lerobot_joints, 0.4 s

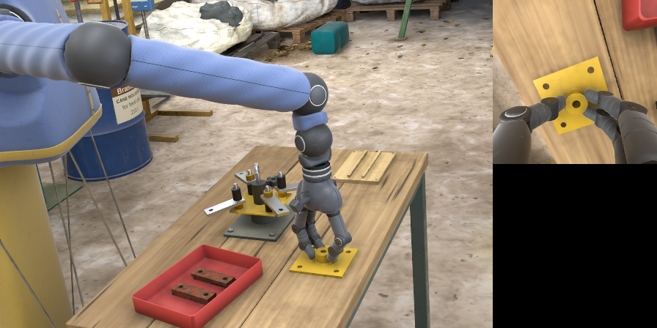R joints 98 45 -120 84 -67 8 -11, 841 -422 28, 0 0 -100, -77 64 0, 25, tips 0 -24 175, 15 23 177, -15 24 177. Torso joints 728. Base. Camera 975 -1810 816, -18 91 -37, 98 15 -12
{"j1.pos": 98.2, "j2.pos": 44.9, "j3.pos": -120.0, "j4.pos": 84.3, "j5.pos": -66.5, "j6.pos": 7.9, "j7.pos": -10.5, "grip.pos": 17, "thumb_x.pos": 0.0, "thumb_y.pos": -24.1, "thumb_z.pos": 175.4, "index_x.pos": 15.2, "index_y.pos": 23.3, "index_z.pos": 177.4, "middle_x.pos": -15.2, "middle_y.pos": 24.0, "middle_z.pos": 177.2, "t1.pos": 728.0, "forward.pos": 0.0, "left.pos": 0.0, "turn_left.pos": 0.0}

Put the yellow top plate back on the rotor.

{"j1.pos": 101.3, "j2.pos": 45.5, "j3.pos": -120.1, "j4.pos": 86.3, "j5.pos": -68.5, "j6.pos": 8.9, "j7.pos": -9.6, "grip.pos": 7, "thumb_x.pos": 0.0, "thumb_y.pos": -5.1, "thumb_z.pos": 168.4, "index_x.pos": 15.2, "index_y.pos": 7.3, "index_z.pos": 172.4, "middle_x.pos": -15.2, "middle_y.pos": 9.0, "middle_z.pos": 172.3, "t1.pos": 730.6, "forward.pos": 0.0, "left.pos": 0.0, "turn_left.pos": 0.0}
